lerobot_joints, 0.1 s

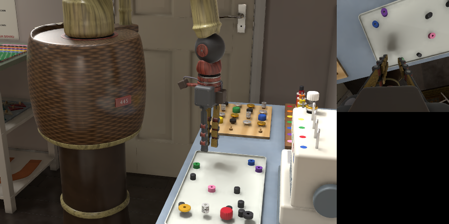R joints -13 26 50 94 1 11 -9, 465 105 74, 0 0 -100, 35 -94 0, 32. Torso joints 363. Base. Camera 1300 -800 608, -70 63 -34, 67 74 -1
{"j1.pos": -13.3, "j2.pos": 25.9, "j3.pos": 49.6, "j4.pos": 93.7, "j5.pos": 1.4, "j6.pos": 10.7, "j7.pos": -8.8, "grip.pos": 24, "t1.pos": 363.2, "forward.pos": 0.0, "left.pos": 0.0, "turn_left.pos": 0.0}

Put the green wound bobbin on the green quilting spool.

{"j1.pos": -9.5, "j2.pos": 27.0, "j3.pos": 50.3, "j4.pos": 93.6, "j5.pos": -1.2, "j6.pos": 8.8, "j7.pos": -8.9, "grip.pos": 24, "t1.pos": 363.1, "forward.pos": 0.1, "left.pos": 0.2, "turn_left.pos": 0.0}
